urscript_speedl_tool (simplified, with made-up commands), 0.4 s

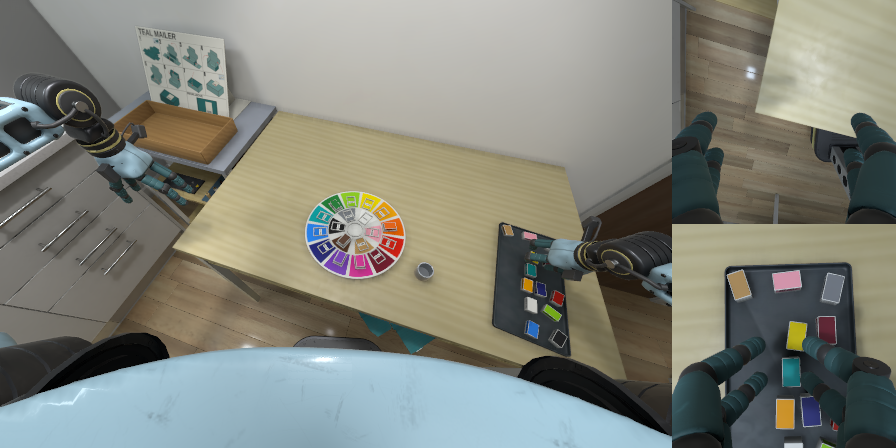R 539 545 234, 17 91 38, 91 0 -42, 31, tips 19 -23 131, 19 24 131, -19 23 131, -19 -24 131. L -423 415 340, 0 100 0, 100 0 -5, 112, tips 19 66 131, 19 -66 131, -19 -66 131, -19 66 131. Base. Camera 610, 0 85 53, 100 0 0

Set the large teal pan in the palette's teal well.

right: speedl(in_tool([-0.005, 0.010, 0.017, -0.01, 0.00, -0.01]), a=5)
right: rq_move(185)
right: set_thumb([0.000, 0.000, 0.000])
right: set_index([0.000, 0.000, 0.000])
right: set_middle([0.000, 0.000, 0.000])
right: set_ring([0.000, 0.000, 0.000])
left: speedl(in_tool([0.000, 0.001, 0.000, 0.00, 0.00, 0.00]), a=5)
left: rq_move(0)
left: set_thumb([0.000, 0.000, 0.000])
left: set_index([0.000, 0.000, 0.000])
left: set_middle([0.000, 0.000, 0.000])
left: set_ring([0.000, 0.000, 0.000])
set_base([0.000, 0.000, 0.000])
